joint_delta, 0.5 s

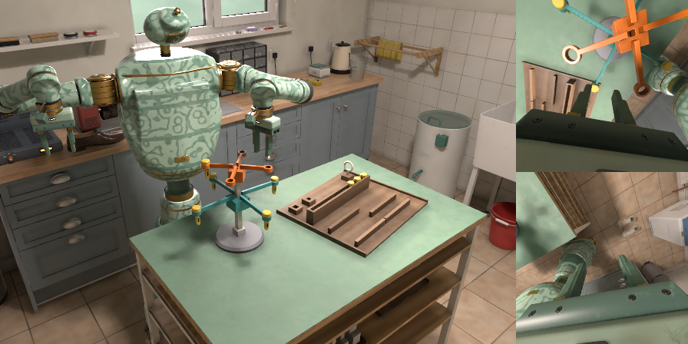R joints 100 81 -72 119 162 -145 98, 336 -394 368, -1 0 -100, 1 -100 0, 60. L joints 87 43 -69 102 140 -136 48, 458 212 310, 0 -1 -100, -87 -49 0, 37. Torso joints 430. Base. Camera 1648 -263 904, -83 32 -47, 36 93 -1

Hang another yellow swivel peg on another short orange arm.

R500499500500500499500500 L303657658484392515149500 B500500500
